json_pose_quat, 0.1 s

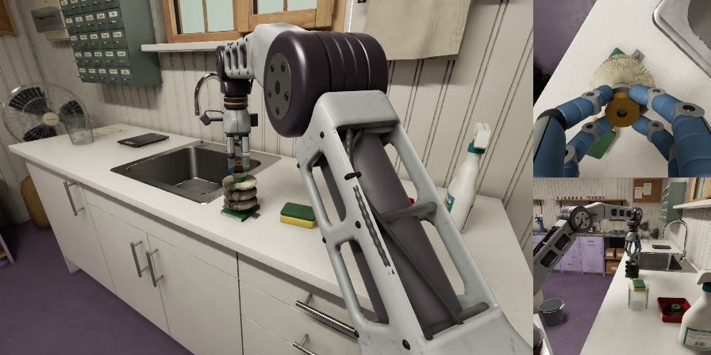R 988 76 151, 0 0 -100, 99 -12 0, 15, tips 19 -16 147, 18 15 147, -18 17 147, -18 -17 147. Base. Head -14 24. Camera 331 167 407, 88 -23 -41, -25 -97 0
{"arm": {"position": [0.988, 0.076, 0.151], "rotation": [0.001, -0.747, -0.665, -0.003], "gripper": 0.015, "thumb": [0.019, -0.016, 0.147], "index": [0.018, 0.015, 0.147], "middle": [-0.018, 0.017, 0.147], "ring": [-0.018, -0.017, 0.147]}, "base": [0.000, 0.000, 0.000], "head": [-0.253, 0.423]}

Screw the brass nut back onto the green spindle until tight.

{"arm": {"position": [0.987, 0.075, 0.150], "rotation": [0.000, -0.865, -0.501, -0.003], "gripper": 0.000, "thumb": [0.019, 0.000, 0.140], "index": [0.018, -0.009, 0.135], "middle": [-0.018, -0.007, 0.136], "ring": [-0.018, 0.008, 0.136]}, "head": [-0.250, 0.423]}
